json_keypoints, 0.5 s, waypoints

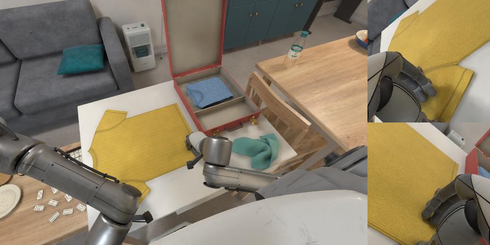R 413 -208 17, 1 0 -100, 100 -2 1, 35, tips 14 26 134, 25 77 135, 6 76 135, -11 76 131. L 334 84 17, 0 0 -100, -100 3 0, 35, tips 14 -24 134, 25 -76 136, 6 -76 135, -11 -76 131. Base. Head -24 53. Camera 120 -32 683, 54 -25 -80, -41 -91 0
{"right": {"points": [412.2, -208.7, 136.7, 386.0, -207.8, 16.5, 440.7, -209.0, 17.0], "thumb": [14.4, 25.5, 134.2], "index": [25.0, 76.6, 135.2], "middle": [6.4, 76.2, 135.0], "ring": [-11.2, 75.9, 131.4]}, "left": {"points": [333.1, 84.1, 137.2, 306.1, 84.9, 17.1, 361.2, 83.3, 17.3], "thumb": [14.3, -24.5, 134.1], "index": [25.1, -75.8, 135.9], "middle": [6.4, -76.0, 135.3], "ring": [-11.2, -76.0, 131.3]}, "base": [0.0, 0.0, 0.000], "head": [-0.425, 0.930]}

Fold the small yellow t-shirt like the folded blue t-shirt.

{"right": {"points": [418.7, -208.9, 134.9, 399.4, -208.2, 14.8, 439.3, -209.1, 15.0], "thumb": [15.8, 31.8, 134.2], "index": [25.0, 67.3, 135.3], "middle": [6.4, 68.4, 134.8], "ring": [-11.2, 66.3, 131.4]}, "left": {"points": [339.2, 83.6, 135.6, 320.2, 84.3, 15.5, 358.7, 83.1, 15.6], "thumb": [15.7, -31.9, 134.3], "index": [25.2, -64.9, 135.3], "middle": [6.3, -66.3, 135.2], "ring": [-11.1, -66.4, 131.3]}}
